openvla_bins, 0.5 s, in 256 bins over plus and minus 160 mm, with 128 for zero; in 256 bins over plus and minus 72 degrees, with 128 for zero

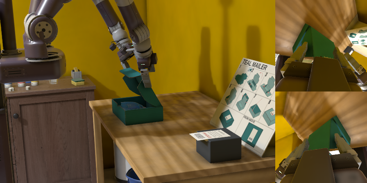R 51 -61 1925, 20 74 65, -17 67 -72, 90. L -4 -95 2093, 42 90 -15, 56 -38 -73, 90. Base. Camera 1322, -4 -98 -21

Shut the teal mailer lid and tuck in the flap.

128 128 128 128 128 128 238 128 128 128 128 128 128 240 128 128 128
